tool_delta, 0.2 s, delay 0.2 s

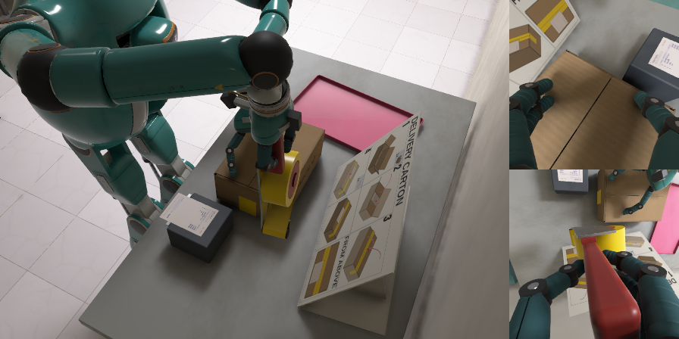R 36 602 529, 10 98 19, 40 -22 89, 16, tips 0 -16 144, 12 16 146, -12 17 146. L 5 870 717, 10 70 -71, -99 6 -8, 101, tips 0 60 145, 12 -58 147, -12 -58 146. Base. Camera 993, 0 77 63, 100 0 0

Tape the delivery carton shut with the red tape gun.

R502598519485501504485t500526486i500480492m500476489 L491497508502498500499t500500500i500500499m500501500 B500500500
